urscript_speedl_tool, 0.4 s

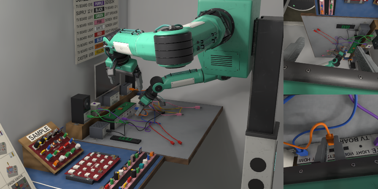R -10 766 2192, -48 85 19, -37 0 -93, 14. L -55 414 1522, 15 86 49, -89 -10 45, 110. Base. Camera 803, 0 29 96, 100 -1 0

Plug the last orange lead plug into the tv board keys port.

speedl(in_tool([-0.023, -0.007, 0.008, 0.00, 0.00, 0.00]), a=5) # right
rq_move(255) # right
speedl(in_tool([0.000, 0.000, 0.000, 0.00, 0.00, 0.00]), a=5) # left
rq_move(0) # left
set_base([0.000, 0.000, 0.000])
